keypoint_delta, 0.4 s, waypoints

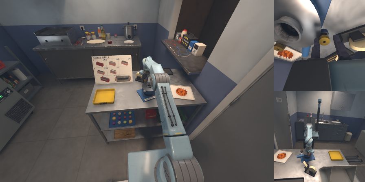R 95 597 764, 0 100 0, -80 0 60, 34. Base. Head -6 44. Camera 1582, 0 70 72, 100 0 0

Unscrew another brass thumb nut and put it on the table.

R495499493481501485521500517 B500500500
